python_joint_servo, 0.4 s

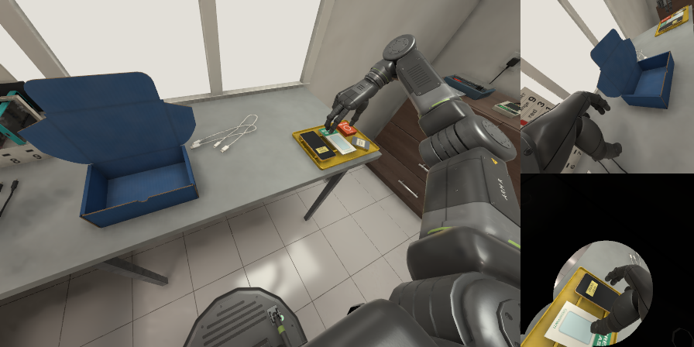R joints 103 63 -73 47 116 -110 -97, 506 -509 111, 0 0 -100, -1 100 0, 82, tips 15 -2 125, 24 95 126, 6 95 126, -10 40 66, -21 39 59. L joints 93 85 -65 103 117 -59 -30, 504 360 165, 19 -18 -97, -69 67 -26, 65, tips 15 -7 124, 24 -87 125, 7 -87 125, -10 -41 67, -21 -39 60. Torso joints 141. Base. Head -24 40. Camera 185 -37 447, 53 -31 -79, -40 -91 9
right.servo_j([1.796, 1.097, -1.280, 0.823, 2.029, -1.920, -1.695])
right.gripper.move(0.082)
right.move_thumb(0.015, -0.002, 0.125)
right.move_index(0.024, 0.095, 0.126)
right.move_middle(0.006, 0.095, 0.126)
right.move_ring(-0.010, 0.040, 0.066)
right.move_little(-0.021, 0.039, 0.059)
left.servo_j([1.631, 1.491, -1.130, 1.798, 2.041, -1.022, -0.524])
left.gripper.move(0.065)
left.move_thumb(0.015, -0.007, 0.124)
left.move_index(0.024, -0.087, 0.125)
left.move_middle(0.007, -0.087, 0.125)
left.move_ring(-0.010, -0.041, 0.067)
left.move_little(-0.021, -0.039, 0.060)
torso.move(0.141)
base.move(0.000, 0.000, 0.000)
head.move(-0.420, 0.699)

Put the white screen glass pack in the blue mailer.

right.servo_j([1.798, 1.104, -1.279, 0.846, 2.031, -1.915, -1.679])
right.gripper.move(0.081)
right.move_thumb(0.015, -0.001, 0.125)
right.move_little(-0.021, 0.039, 0.060)
left.servo_j([1.627, 1.499, -1.132, 1.792, 2.054, -1.020, -0.540])
left.move_thumb(0.015, -0.006, 0.124)
left.move_index(0.023, -0.087, 0.125)
left.move_middle(0.006, -0.087, 0.125)
left.move_ring(-0.010, -0.041, 0.066)
left.move_little(-0.020, -0.039, 0.059)
base.move(0.012, -0.058, 0.004)
